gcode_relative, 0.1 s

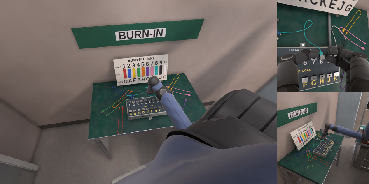R 592 -563 124, 23 -38 -89, -49 -84 23, 21, tips 0 -22 159, 15 21 160, -15 21 160. Base. Head -35 50. Camera 115 -51 951, 53 -36 -77, -57 -82 0

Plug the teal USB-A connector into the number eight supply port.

G91 G1 X0.1 Y0.4 Z-1.1 A0.9 B1.1 C0.7 S20.6
